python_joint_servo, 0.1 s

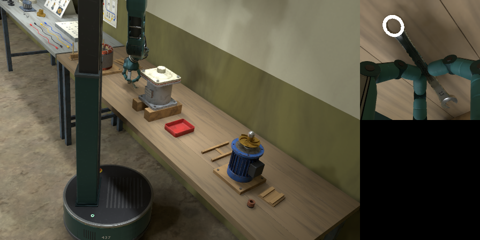R joints -80 8 67 40 -59 104, 84 366 42, 0 -1 -100, 76 -65 0, 8, tips 0 -8 136, 18 10 137, -7 4 136. Torso joints 833. Base. Camera 43 -1619 986, 16 85 -51, 98 -11 13
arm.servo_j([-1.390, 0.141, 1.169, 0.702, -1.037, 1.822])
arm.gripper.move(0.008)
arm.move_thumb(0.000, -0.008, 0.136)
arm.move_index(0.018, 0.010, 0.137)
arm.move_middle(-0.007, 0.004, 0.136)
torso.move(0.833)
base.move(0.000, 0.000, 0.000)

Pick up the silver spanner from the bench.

arm.servo_j([-1.395, 0.108, 1.291, 0.666, -1.107, 1.888])
arm.gripper.move(0.000)
arm.move_thumb(0.000, -0.006, 0.134)
arm.move_index(0.013, 0.008, 0.134)
arm.move_middle(-0.003, 0.001, 0.134)
